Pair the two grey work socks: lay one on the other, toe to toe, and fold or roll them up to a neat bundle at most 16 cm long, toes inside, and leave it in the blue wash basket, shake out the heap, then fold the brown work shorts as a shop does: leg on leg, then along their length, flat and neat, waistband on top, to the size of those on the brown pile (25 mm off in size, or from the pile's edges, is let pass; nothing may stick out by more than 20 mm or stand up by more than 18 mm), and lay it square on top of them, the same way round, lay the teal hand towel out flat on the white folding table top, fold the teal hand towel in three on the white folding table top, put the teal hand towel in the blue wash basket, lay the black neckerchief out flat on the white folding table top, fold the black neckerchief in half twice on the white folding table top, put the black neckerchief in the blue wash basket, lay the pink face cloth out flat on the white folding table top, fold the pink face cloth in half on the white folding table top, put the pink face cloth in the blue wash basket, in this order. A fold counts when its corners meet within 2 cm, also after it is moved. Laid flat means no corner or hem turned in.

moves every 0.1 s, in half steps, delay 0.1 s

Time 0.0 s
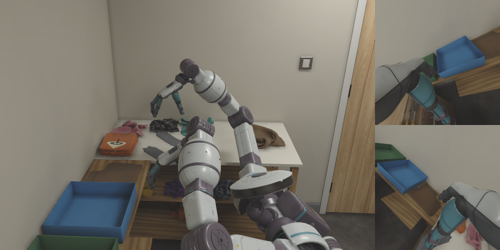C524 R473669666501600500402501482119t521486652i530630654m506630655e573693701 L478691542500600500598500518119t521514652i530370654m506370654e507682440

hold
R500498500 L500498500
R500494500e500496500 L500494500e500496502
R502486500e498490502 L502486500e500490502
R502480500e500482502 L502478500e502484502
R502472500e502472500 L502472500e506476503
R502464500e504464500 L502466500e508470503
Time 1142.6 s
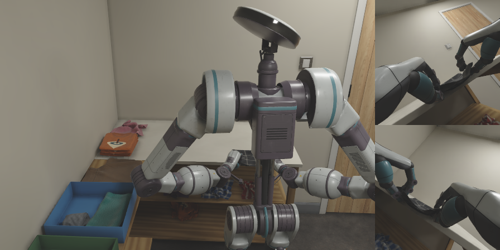C524 R606751681474557578482418554006t524551652i531577653m506579651e699705546 L571752683536557574475582449000t524463656i530446641m507451631e450711571

Rt498498501i499485493m501486492
Rt497495501i499485493m500487491 Li499509493
Rt496494501i499485493m500487491 Li500509492
Rt496494500i499485492m501488490
Ri499486492m502489491 L500500502
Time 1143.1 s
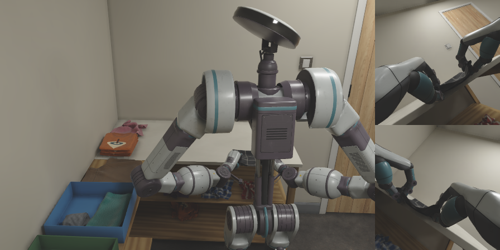C524 R606751681474557578482418554000t522543654i530562646m506559639e698705546 L571752683536557574475582449000t524463656i530446639m507451631e450711571

Rt503504499i499487491m502490493
Rt504507499i500488491
Rt505509499m500495496
R500500498i499490492
hold
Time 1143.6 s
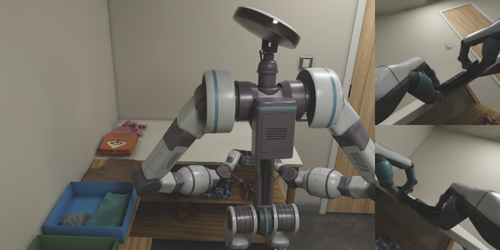C524 R606751681474557578482418554000t523536655i529554640m508550632e698705546 L571752683536557574475582449000t524463656i530447639m507451631e450711572

hold
hold
Rt505527492m500498499
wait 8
Ri499495500m500506507
hold
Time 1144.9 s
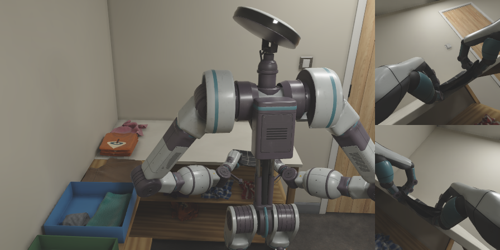C524 R606751681474557578482418554000t524538655i529555640m507551633e698705546 L571752683536557574475582449000t524463656i530447639m507451631e450711572

Ri500496501m500505507
Ri501496500m500503505
Ri501496501m500502505
Ri500496501m500502505
Ri500496501m499503505
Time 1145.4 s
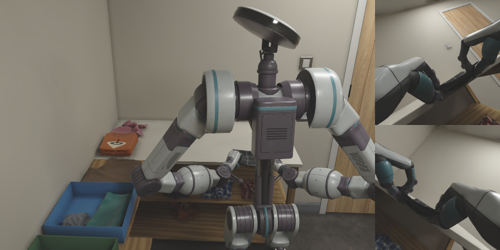C524 R606751681474557578482418554000t525542654i529560646m507558644e698705546 L571752683536557574475582449000t524463656i530447639m507451631e450711572

Ri500496501m499503505
Ri500497501
Ri500497501m500501501
hold
hold
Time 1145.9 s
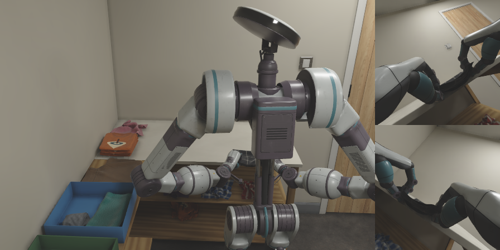C524 R606751681474557578482418554000t526547653i530567652m506562648e698705546 L571752683536557574475582449000t524463656i530447639m507451631e450711572

hold
hold
Ri500499501m500505505
hold
Ri500499501m500505504
Rm500502502
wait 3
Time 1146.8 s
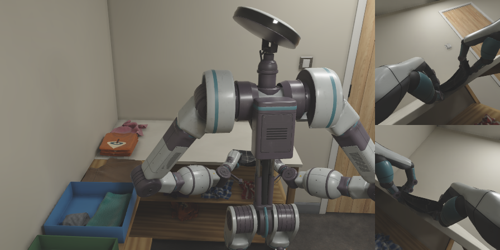C524 R606751681474557578482418554000t527554651i530574656m506568655e698705546 L571752683536557574475582449000t524461655i530445639m507451631e450711571

hold
hold
Lt504473492
hold
hold
Lt504475492
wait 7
Li500505500m499493507
hold
Li499505500m499494507
Li498504500m500497505
Li498504501m500498505
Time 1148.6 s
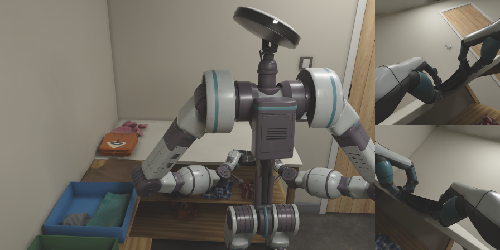C524 R606751681474557578482418554000t527554651i530574656m506568655e698705546 L571752683536557574475582449000t524459655i530443642m507444639e450711571

Lm500498505
Li499504501m500497505
Li500504501m500497505
Li500504501m500497505
Li500503501m500497504
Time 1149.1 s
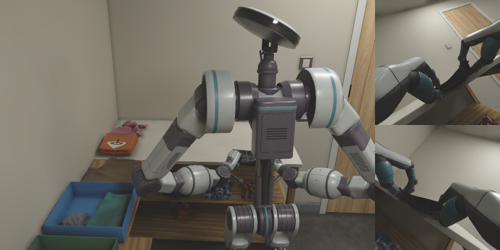C524 R606751681474557578482418554000t527554651i530574656m506568655e698705546 L571752683536557574475582449000t524457654i530438648m507439647e450711571

Li499502501
Li499502501
Li500503501
hold
Li500506498
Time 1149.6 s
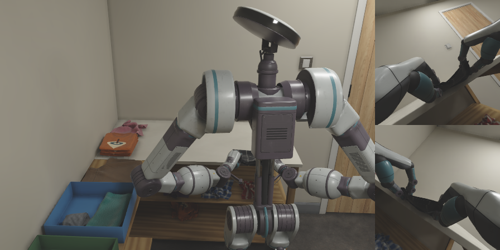C524 R606751681474557578482418554000t527554651i530574656m506568655e698705546 L571752683536557574475582449000t525451653i530431654m507436650e450711571

hold
R500498500
R500494502 L500494502
R500486504 L500486504498500502500
R499476508498502500500 L501476508
R501468510496502498500 L501468510496500502500
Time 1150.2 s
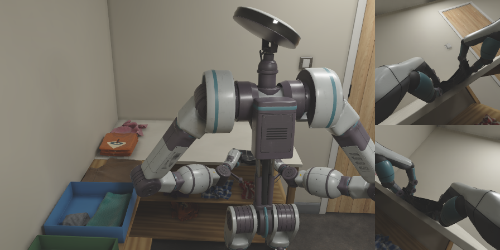C524 R606749682474558578482418555000t527554651i530574656m506568655e698705545 L571749684535558573475581448000t525450652i531430654m507436650e450710572

R501462514494500497500 L501460514496500504500e491490515
R502454518494500497500 L500456518494500503500e488486521
R502454522494500497500 L502456522494500503500e490486527
R500454526494500497500 L502456524494500503500
R502456528494500497500 L500458526494498503500
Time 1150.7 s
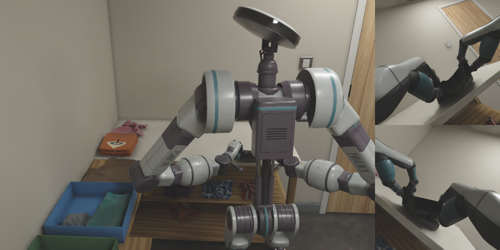C524 R606738686476562574480422559000t527554651i530574656m506568655e699705546 L571739689534563570473578444000t525450652i531430654m507436650e447707577

R499454532494498499500 L499456530494498503500
R499456532494498499500 L499458530494498503500
R497458534494498497500 L499458532494500503500e488474549
R497458532494498497500 L499460530492500503500e487472551
R497460532492498497500 L497458532492500501500e490472549
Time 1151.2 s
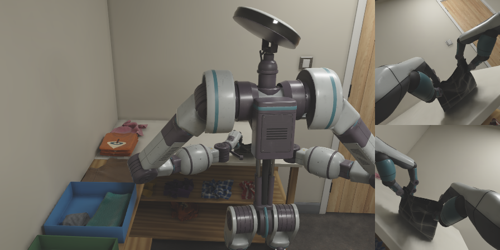C524 R605727695476567571478425563000t527554651i530574656m506568655e707698561 L571728696531567567471574439000t525450652i531430654m507436650e445702588

R497460532492498497500 L497460530494498501500e492472543
R495460534494498497500 L493462530494498503500
R491460533494498499500 L493462532494498503500
R487464533494498499500 L489464531494498503500
R487462535494498497500 L487462531494498501500
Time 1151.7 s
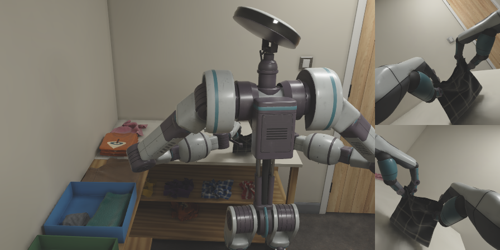C524 R604718703476571566476430567000t527554651i530574656m506568655e712691576 L569718704528572564471570434000t525450652i531430654m507436650e443695599

R485460535494498497500 L485462533494498501500
R485462535494498497500 L485464533494500501500e487462537
R483462535494498497500 L485464533496500504500e486460539
R483462535494498497500 L483464533496498504500
R483464535494498499500 L483466533494498503500
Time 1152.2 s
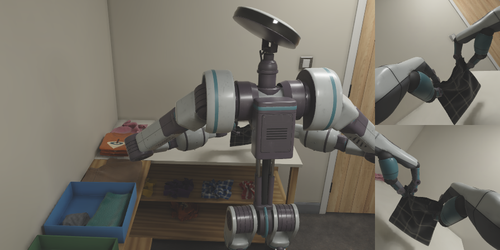C524 R600708712477575562473434570000t527554651i530574656m506568655e712685591 L565709713526575561470566431000t525450652i531430654m507436650e440686608

R483464535494498499500 L483464533494498501500
R483464535494496497500e497472554 L483464533496498502500
R483466535e495472554 L483466531496498502500
R485466535496498498500e494476548 L483466531496498502500
R481466534496498500500e490480545 L483466533496498502500
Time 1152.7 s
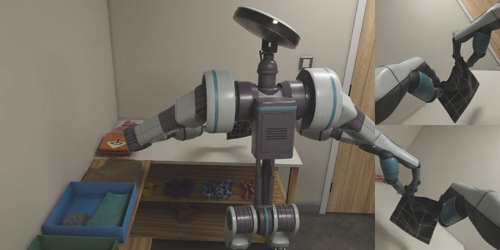C524 R595700721477578558471437572000t527554651i530574656m506568655e710679605 L560700721523578558470562428000t525450652i531430654m507436650e438678614

R481464534496496500500 L483466533496496502500
R481466534 L481468530496496502500
R483466535496498498500 L481468530496498502500
R481466534496498498500 L481468532496498502500e492464521
R479466536496498498500 L479468532e492464521
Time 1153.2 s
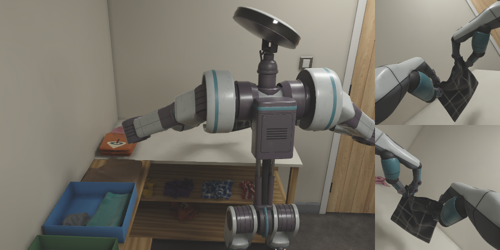C524 R590691729477580555468440574000t527554651i530574656m506568655e707674616 L556692729521581555471559425000t525450652i531430654m507436650e436670620

R481472532496498500500 L479472528498498502500e492468517
R481476528496496500500 L484476525496498502500
R486478523 L488478519
R491484515 L491484513498498500500
R495494508 L495494508
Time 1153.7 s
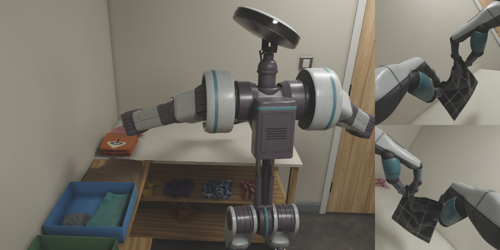C524 R586685736476582553467442575000t527554651i530574656m506568655e703670624 L551686735519582554472557423000t525450652i531430654m507436650e435663623

hold
R500498500
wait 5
B500500502
B501500506
L498500500 B501501514
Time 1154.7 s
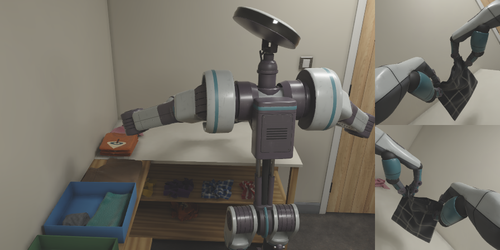C524 R585685737476582553466442574000t527554651i530574656m506568655e702670626 L550685735519582554473557422000t525450652i531430654m507436650e435663623

B502501522
B503501530
B504501537
B504502544
B505502550
